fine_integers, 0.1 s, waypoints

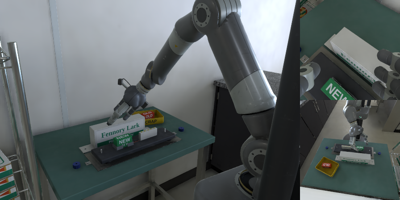R 685 186 162, 43 48 -77, 71 -70 -4, 91, tips 0 -62 177, 30 52 178, 0 52 178, -30 52 178. Camera -266 528 591, 83 -45 -33, -47 -88 1
68501,18604,16174,-24977,-10277,-8870,9054,0,-6228,17668,3034,5225,17849,0,5155,17834,-3034,5177,17836

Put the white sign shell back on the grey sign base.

69176,18678,16196,-24147,-11198,-8780,8254,0,-5507,17616,3034,4971,17848,0,4952,17832,-3034,4976,17835
